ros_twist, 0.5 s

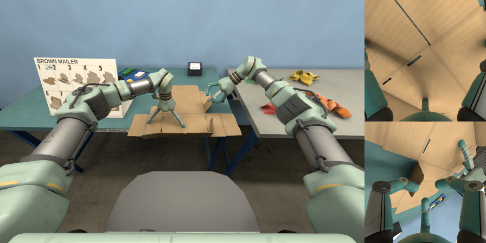R 649 -149 80, 0 65 -76, 0 76 65, 39, tips 0 -23 128, 26 15 132, -26 15 133. L 583 79 -5, -1 0 -100, 99 -15 -1, 142, tips 0 109 127, 96 -55 128, -95 -55 128. Base. Head 0 47. Camera 101 -2 493, 68 0 -73, 0 -100 0

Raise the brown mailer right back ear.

right_twist: {linear: {x: 0.000, y: 0.134, z: -0.047}, angular: {x: -0.52, y: 0.00, z: -0.01}}
right_gripper: {position: 0.044}
right_thumb: {thumb_x: 0.000, thumb_y: -0.010, thumb_z: 0.006}
right_index: {index_x: 0.000, index_y: 0.000, index_z: 0.000}
right_middle: {middle_x: 0.000, middle_y: 0.000, middle_z: 0.000}
left_twist: {linear: {x: 0.000, y: 0.000, z: 0.000}, angular: {x: 0.00, y: 0.00, z: 0.00}}
left_gripper: {position: 0.142}
left_thumb: {thumb_x: 0.000, thumb_y: 0.000, thumb_z: 0.000}
left_index: {index_x: 0.000, index_y: 0.000, index_z: 0.000}
left_middle: {middle_x: -0.002, middle_y: 0.000, middle_z: 0.001}
cmd_vel: {linear: {x: 0.000, y: 0.000}, angular: {z: 0.002}}
head: {pan: 0.00, tilt: 0.00}
